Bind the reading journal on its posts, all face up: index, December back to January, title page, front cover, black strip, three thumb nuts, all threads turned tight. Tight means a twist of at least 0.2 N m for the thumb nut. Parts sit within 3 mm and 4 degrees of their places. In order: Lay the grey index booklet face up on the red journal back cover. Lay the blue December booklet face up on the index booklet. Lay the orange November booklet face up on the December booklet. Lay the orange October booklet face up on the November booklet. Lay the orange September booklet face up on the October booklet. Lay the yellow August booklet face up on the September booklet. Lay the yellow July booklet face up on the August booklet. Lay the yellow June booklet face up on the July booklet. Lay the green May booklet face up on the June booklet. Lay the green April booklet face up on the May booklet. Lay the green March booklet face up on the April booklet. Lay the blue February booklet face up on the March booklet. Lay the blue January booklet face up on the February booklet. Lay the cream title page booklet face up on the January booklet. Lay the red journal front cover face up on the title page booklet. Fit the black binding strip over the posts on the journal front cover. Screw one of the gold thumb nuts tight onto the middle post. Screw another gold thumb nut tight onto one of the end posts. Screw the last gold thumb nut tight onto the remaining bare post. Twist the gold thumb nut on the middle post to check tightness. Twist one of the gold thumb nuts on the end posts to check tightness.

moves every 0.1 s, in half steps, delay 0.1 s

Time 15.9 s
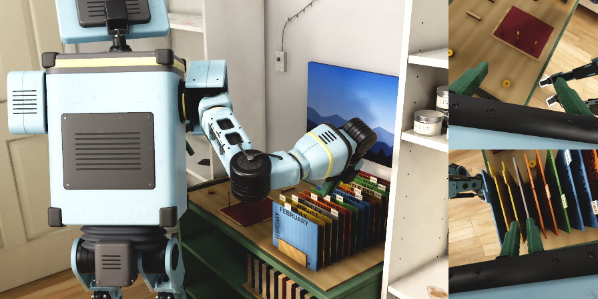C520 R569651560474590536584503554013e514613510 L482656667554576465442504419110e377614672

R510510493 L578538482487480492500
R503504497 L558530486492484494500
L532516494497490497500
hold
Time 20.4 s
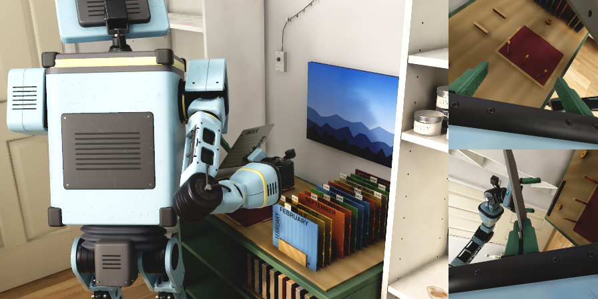C520 R511646615462510592549587511003e475625513 L495662664562570466452500412110e386620668

R477576501493526536500e484472490
R497592499491524538500e510492493
R513598500489524539500e508518506
R522590503489518533500e513534515
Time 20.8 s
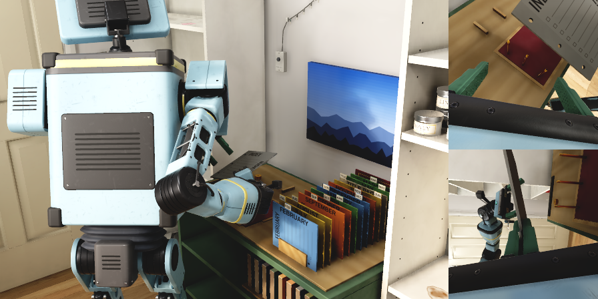C520 R508666615480507598519598497003e473624512 L495661664562570466452500412110e386619668

R527574504491512526500e517536515
R518540503494506514500
R506512500497502505500
hold
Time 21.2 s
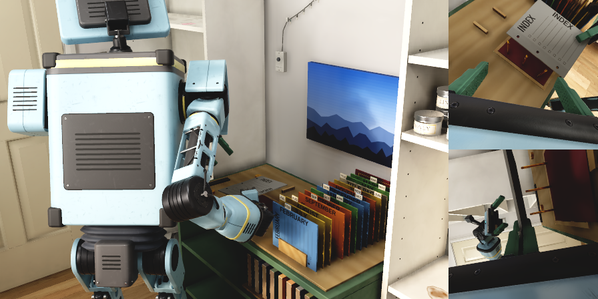C520 R512676616485510598506599491003e476629514 L495662664562570466452500412110e386620668

hold
R504502518
R507506536502498499500
R506506532
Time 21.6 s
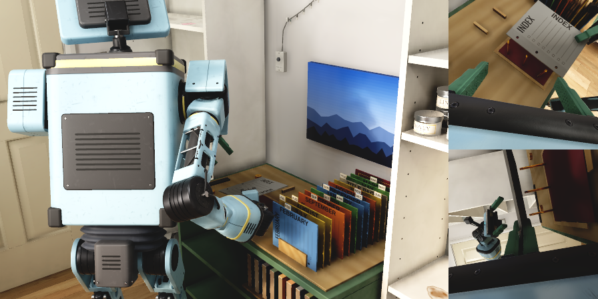C520 R512676619484510598506599491003e478631515 L495662664562570466452500412110e386620668

R505504515500498500500
R501508504
R500514500
R500520500
